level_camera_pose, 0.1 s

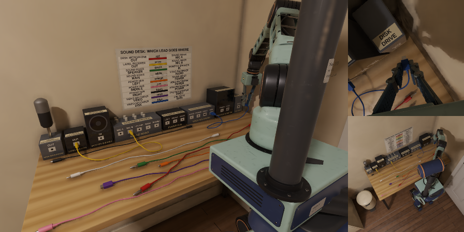R 428 347 1096, -3 98 17, 99 0 14, 19. Base. Camera 437, -1 36 93, 100 2 0
R607587524497598517599500514019 B500500500

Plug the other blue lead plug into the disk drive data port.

R607587525495598517597500526010
